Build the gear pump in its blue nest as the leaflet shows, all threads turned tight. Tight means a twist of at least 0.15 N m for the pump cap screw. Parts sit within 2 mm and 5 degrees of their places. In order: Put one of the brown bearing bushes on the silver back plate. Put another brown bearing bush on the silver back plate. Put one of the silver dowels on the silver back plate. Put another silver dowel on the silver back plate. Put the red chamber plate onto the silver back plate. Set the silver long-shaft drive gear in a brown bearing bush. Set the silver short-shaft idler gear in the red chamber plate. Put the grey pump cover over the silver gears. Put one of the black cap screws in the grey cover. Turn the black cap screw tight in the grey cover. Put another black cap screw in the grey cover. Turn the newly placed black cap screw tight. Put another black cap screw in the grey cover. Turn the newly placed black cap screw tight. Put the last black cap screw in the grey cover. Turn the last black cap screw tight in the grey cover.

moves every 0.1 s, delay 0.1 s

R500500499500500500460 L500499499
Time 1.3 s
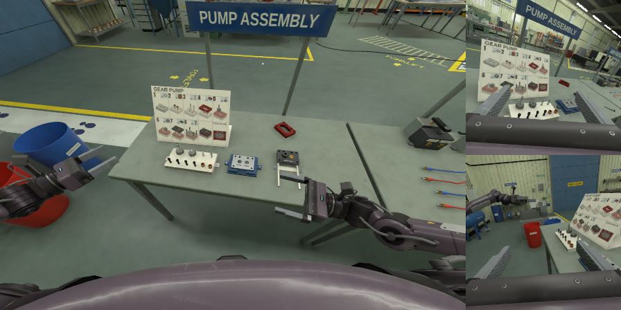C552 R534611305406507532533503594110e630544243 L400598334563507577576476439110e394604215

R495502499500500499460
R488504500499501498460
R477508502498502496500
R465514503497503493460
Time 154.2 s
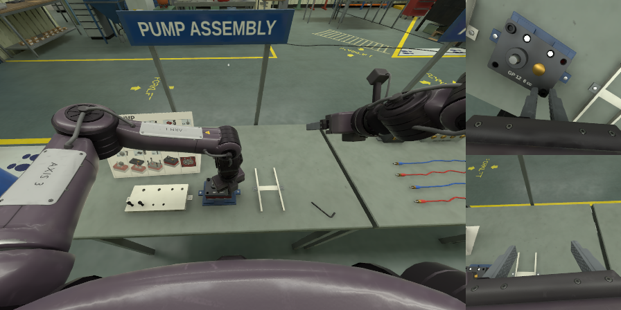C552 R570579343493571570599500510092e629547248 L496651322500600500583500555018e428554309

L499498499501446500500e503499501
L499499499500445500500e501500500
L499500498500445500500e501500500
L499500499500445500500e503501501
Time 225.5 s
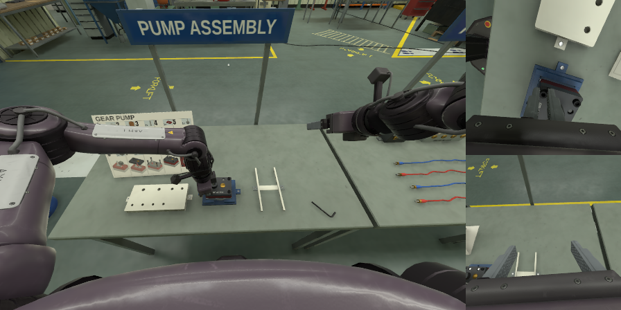C552 R570578343493571570599500510092e629547248 L473650322500600499497501600012e410549303

L500499499500555500500
L500499499500555499500
L499499499500555499500e505486501
L499499499500555500500
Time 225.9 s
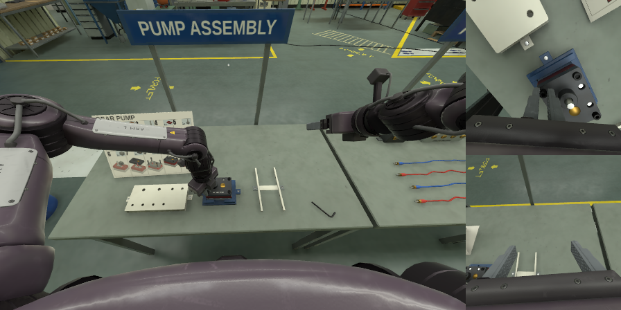C552 R570578343493571570599500510092e629547248 L473650322500600499572500569012e412543304

L499499499500555500500
L499499499500554499500e507486501
L499499499500554499500
L499499499501555500500
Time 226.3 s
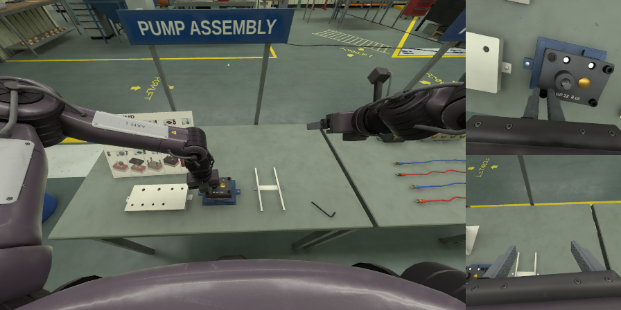C552 R570578343493571570599500510092e629547248 L473650322500600499600500493012e415537304

L499499499501555500500
L499499499500555499500e503494500
L499498499500555500500e501499500
L499498499500555500500e500500500
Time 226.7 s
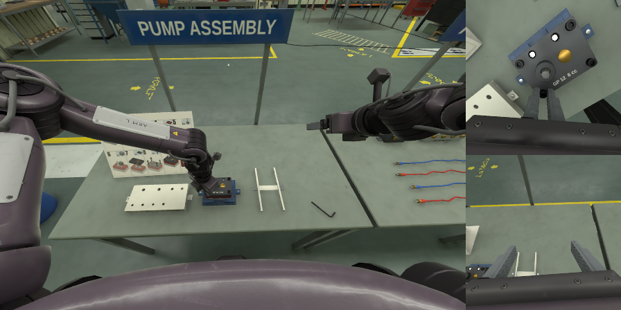C552 R570579343493571570599500510092e629547248 L473650322500600500569500428012e417534304

L499498499500555500500e498501500
L499498499500554500500
L499498499500555500500e502501501
L499498499500555500500
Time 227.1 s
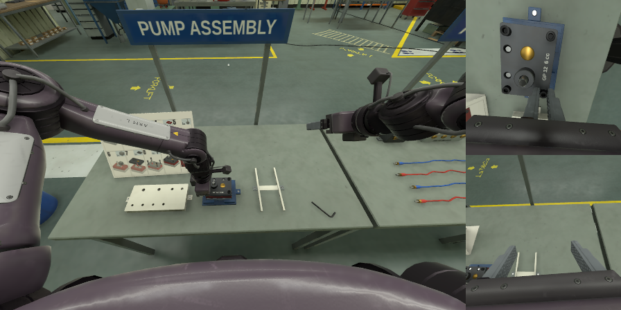C552 R570579343493571570599500510092e629547248 L473650322499600500482500402012e417534304

L499498499499555499500e500500500
L499498499499555500500e500499500
L499498499500542500510
L499498499500520500506
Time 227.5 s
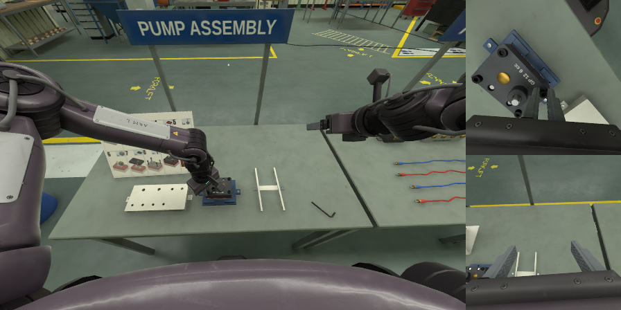C552 R570579343493571570599500510092e629547248 L473650322500600499419500441012e418533304

L499498499500505500500
hold
L499500498500487500500
L499500499500465500500
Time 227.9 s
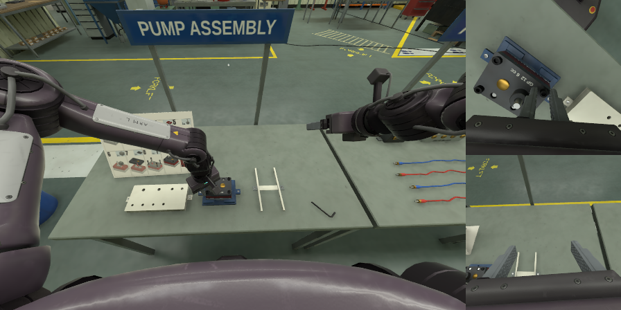C552 R570578343493571570599500510092e629547248 L473650322500600499421499438018e418533304

L499500499500450500500
L499500499501446500500
L499500498500445500500
L499499498500445500500e496513500
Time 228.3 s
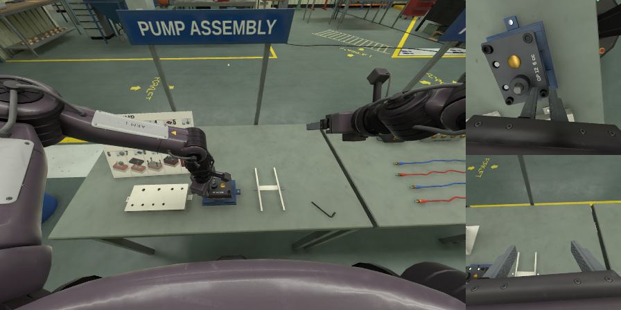C552 R570579343493571570599500510092e629547248 L473650322500600499489499401018e413540304

L499499499500445501500
L499500500500445500500
L499500499500445500500
L499500499500445500500
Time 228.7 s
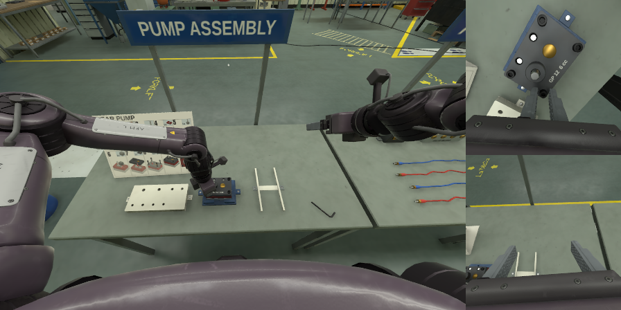C552 R570579343493571570599500510092e629547248 L473650322500600499566499425018e411546303

Re500500502 L499500499501445500500e497511499
L499499498500445501500
L500499498500446500500
L500500499500446500500
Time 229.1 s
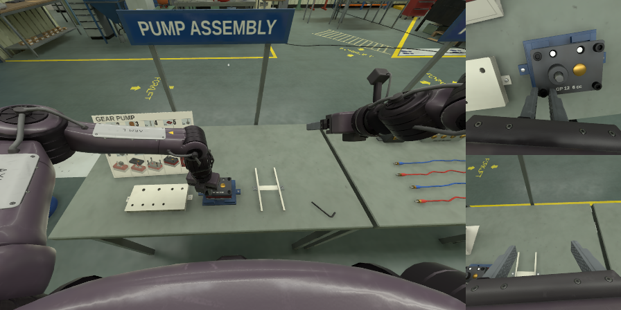C552 R570579343493571570599500510092e629547248 L473650322500600499599500489018e409550303

L498500499500445500500
L498499499500445501500e498506499
L499499499500445501500e503496502
L500499499500445500500
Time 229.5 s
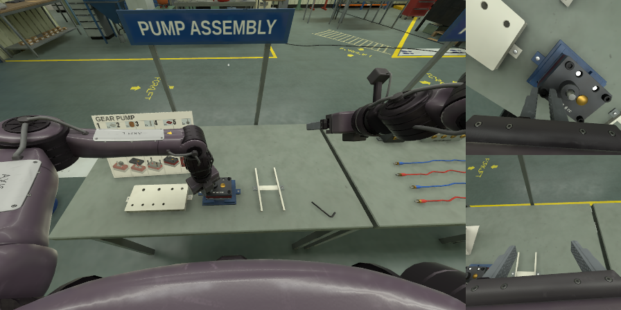C552 R570578343493571570599500510092e629547248 L473650322500600499568501574018e408553302

L500500499500445500500e502500501
L499500499500445500500e502499501
L499499499500446500500e500501500
L499500498500446500500e502500501
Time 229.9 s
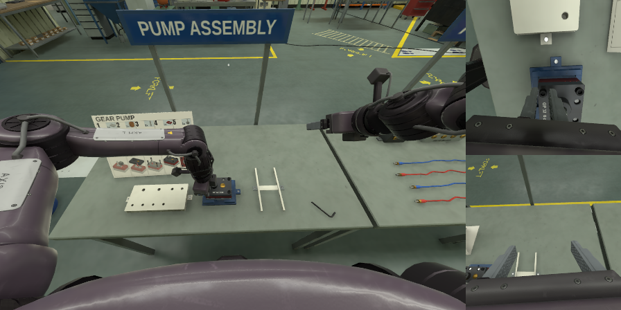C552 R570578343493571570599500510092e629547248 L473650322500600499491501600018e408554302

L499500499500445501500e502501501
L499499499500445500500e502500501
L499499499500445500500e502499501
L499499499500445500500
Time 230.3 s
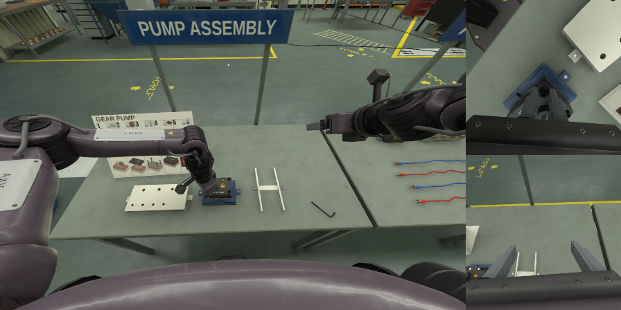C552 R570579343493571570599500510092e629547248 L473650322500600499420500560018e408554302

L499500498500458500500
L498500498500480500500
L499499499
hold
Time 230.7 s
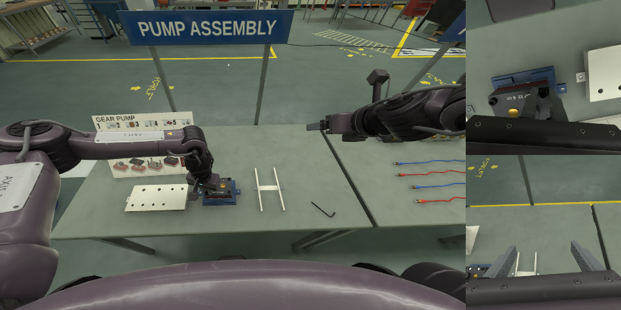C552 R570579343493571570599500510092e629547248 L473650322500600499403500525018e407556302

hold
L499499499500500500482
hold
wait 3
L499500499
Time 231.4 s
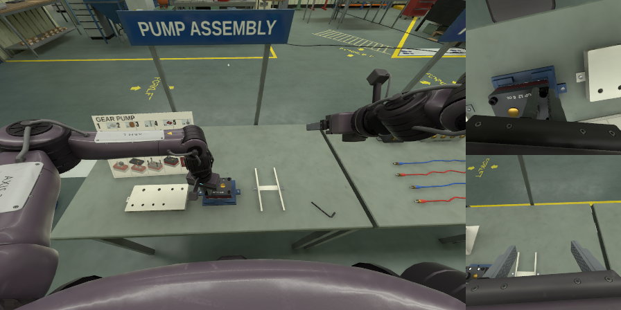C552 R570579343493571570599500510092e629547248 L473650322500600499403500525012e407556302

L499500499501512500500e503495502
L499500499500535500500
L499500499500550500500
L499500499500554500500e506488503
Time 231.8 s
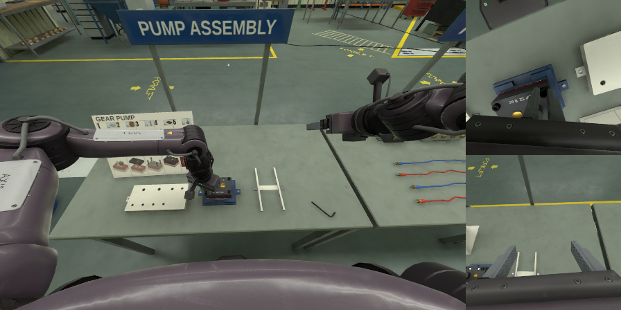C552 R570578343493571570599500510092e629547248 L473650322500600499412500548012e408554302

L499500499500555500500
L499500499500555499500
L499500499500554499500e506489502
L499500499500555500500
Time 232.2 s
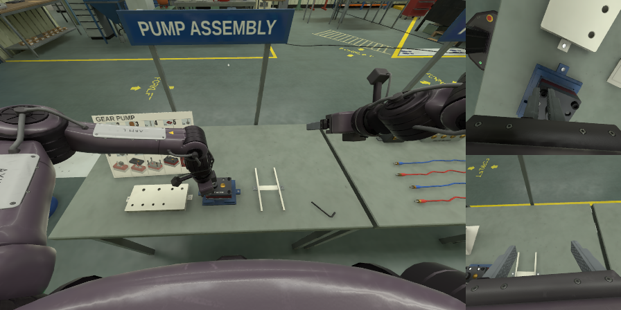C552 R570579343493571570599500510092e629547248 L473650322500600499487501599012e410548303

L499500499500555500500
L500499499500555500500e509487503
L500499499500555500500
L500499499500555499500
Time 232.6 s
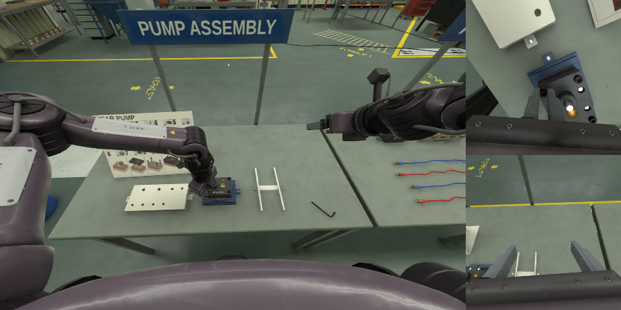C552 R570579343493571570599500510092e629547248 L473650322500600499565501576012e413542304

L499499499500555499500e509486501
L499499499500554500500
L499499499501554500500
L499499499500555499500
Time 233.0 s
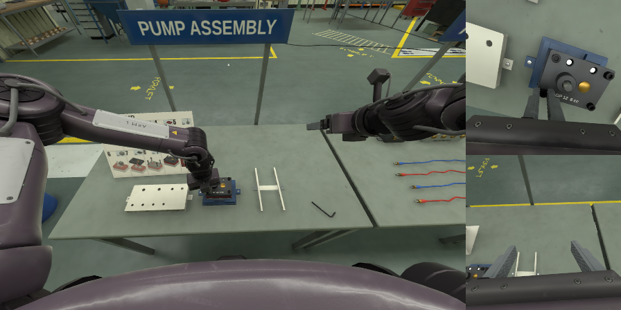C552 R570578343493571570599500510092e629547248 L473650322500600499599501514012e416537304

L499499499500555499500e503495500
L499499499500555500500e502500501
L499499499500555500500e502501501
L499499499500554499500e499502500
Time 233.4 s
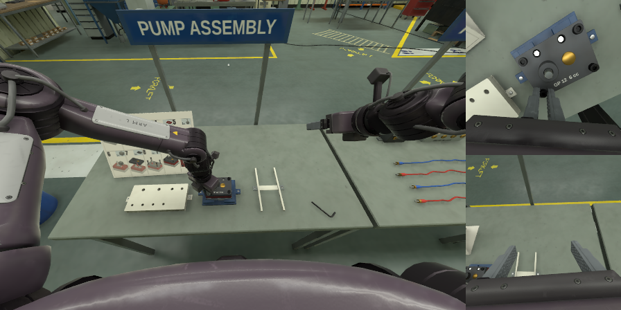C552 R570578343493571570599500510092e629547248 L473650322499600499569500428012e417534304

L499499499500555499500e501500500
L499499499500555499500e500501500
L499499499500555500500
L499499499500555500500e502501501
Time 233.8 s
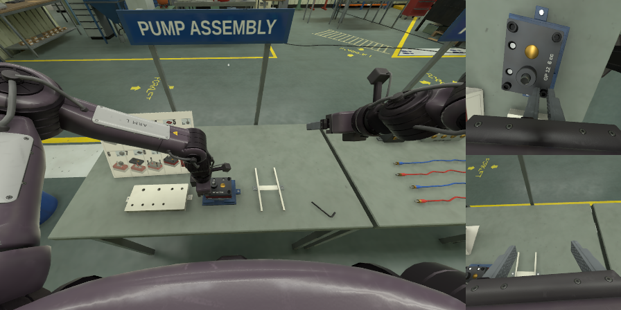C552 R570578343493571570599500510092e629547248 L473650322500600500493500400012e418533304

L499499499500555500500
L499499499500555500500
L499499499500542500510
L499499499500520500506
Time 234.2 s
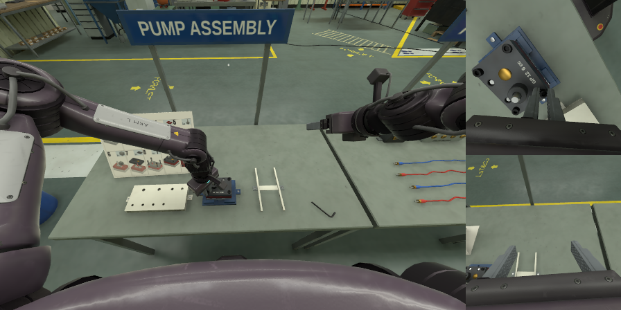C552 R570579343493571570599500510092e629547248 L473650322500600500423500437012e420531304

hold
hold
hold
hold
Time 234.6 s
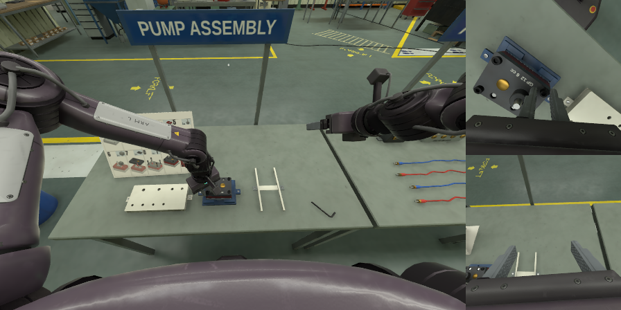C552 R570579343493571570599500510092e629547248 L473650322500600500417500444018e420531304

L499499498500487500500
L499499499500465500500
L499500499500450500500
L499500499500446500500
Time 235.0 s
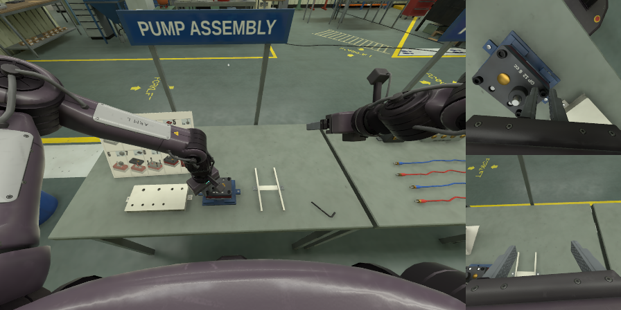C552 R570579343493571570599500510092e629547248 L473650322500600499433499426018e418533304

L499500499500446500500
L499500499500446500500
L499499499501445500500
L499499499501445500500
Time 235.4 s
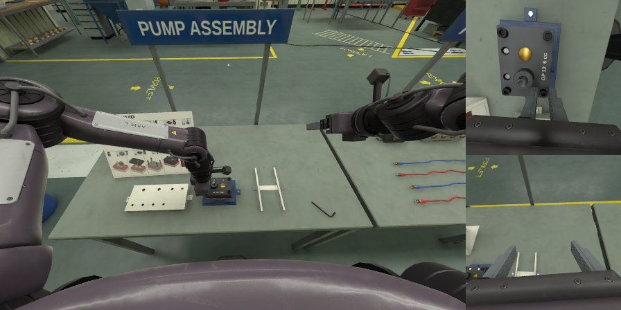C552 R570579343493571570599500510092e629547248 L473650322500600499520499402018e413541304

L499500499500445500500
L499500499500445500500e499511500
L499500499500445501500
L500499498500445500500
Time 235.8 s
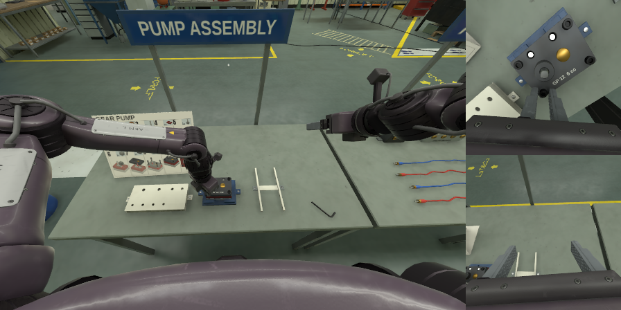C552 R570579343493571570599500510092e629547248 L473650322500600500586500449018e411547303

L499499498500445500500
L499499499500445500500
L499500499500446500500e498511499
L499500499500446500500
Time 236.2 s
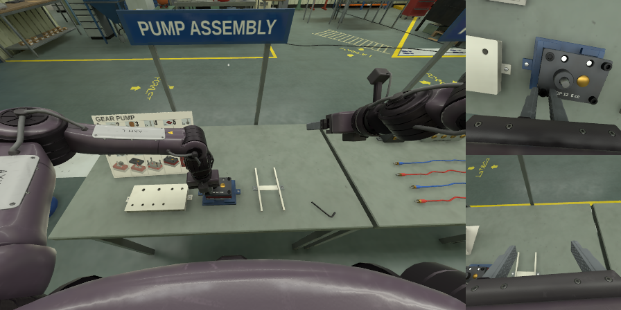C552 R570578343493571570599500510092e629547248 L473650322500600499595500530018e408552302

L499500499500445501500e498507499
L499499499500445501500e502500501
L499499499500445500500e502500501
L500500499500445500500e501497501
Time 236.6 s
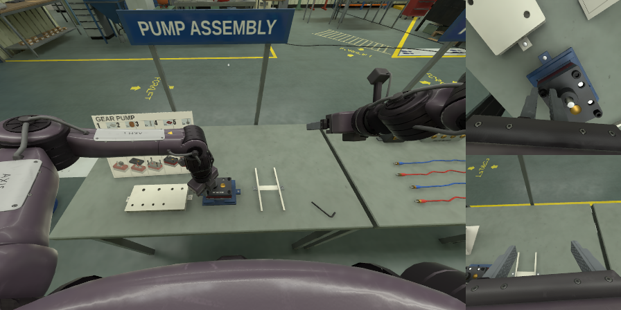C552 R570579343493571570599500510092e629547248 L473650322500600499542501591018e408554302

L499500498500445500500e502500501
L499499499500445500500
L499499499500445500500e502499501
L499500499500445501500
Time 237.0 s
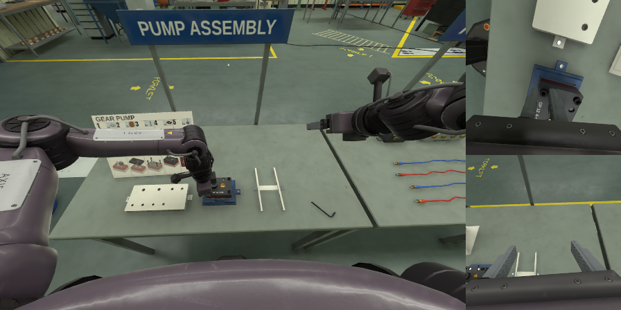C552 R570578343493571570599500510092e629547248 L473650322500600499470501596018e407555302

L500499499500445500500e502500501
L499500498500446500500e502499501
L498499499501458500500
L499500499500480500500
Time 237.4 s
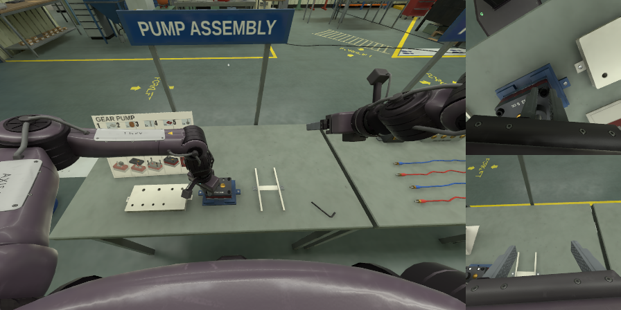C552 R570579343493571570599500510092e629547248 L473650322500600500406500535018e408555302

L499499499500495500500
L499499499
hold
L499500499500500500482
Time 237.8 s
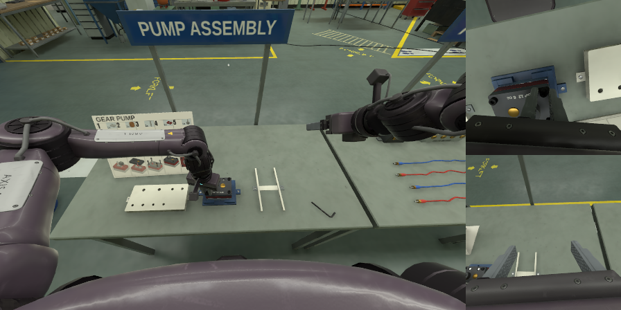C552 R570579343493571570599500510092e629547248 L473651322500600500403500525018e408555302

L499499499
hold
hold
hold
hold
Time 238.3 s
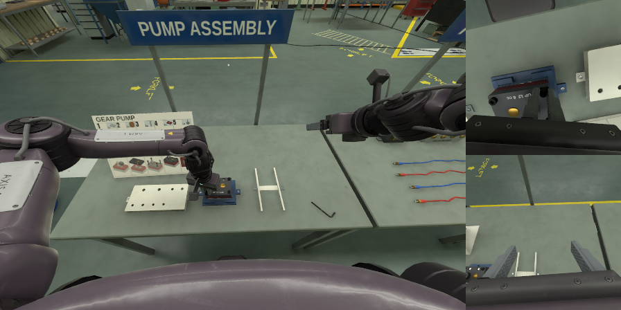C552 R570579343493571570599500510092e629547248 L473650322500600500403500525011e408555302

hold
hold
L499500499500512500500e501495501
L499500499500534500500
